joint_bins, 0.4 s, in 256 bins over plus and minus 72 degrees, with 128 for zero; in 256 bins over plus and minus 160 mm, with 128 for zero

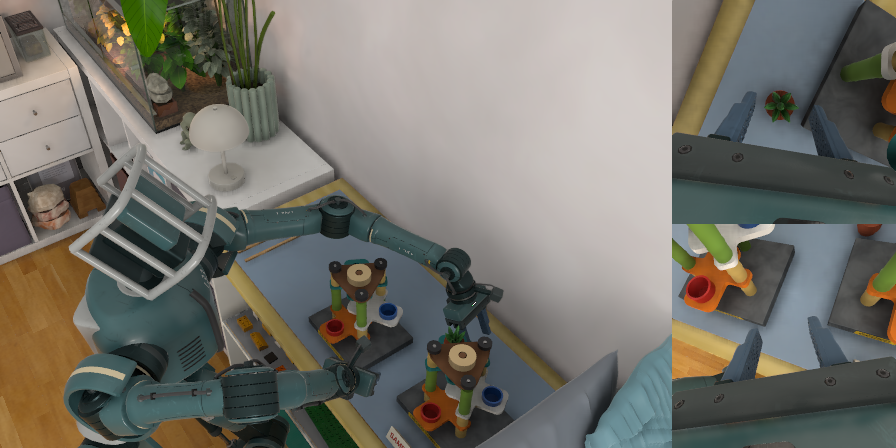R joints 118 3 -140 103 -101 -4 36, 436 105 126, 15 69 -71, 98 -22 0, 53. L joints 79 36 -82 55 -94 63 -11, 672 276 96, 35 -19 -91, -48 -88 0, 61. Torso joints 321. Base. Camera 654 -850 1480, -20 71 -68, 97 24 -3

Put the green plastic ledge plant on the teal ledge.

128 128 128 128 128 128 128 124 122 126 128 123 128 122 125 142 128 128 128 128
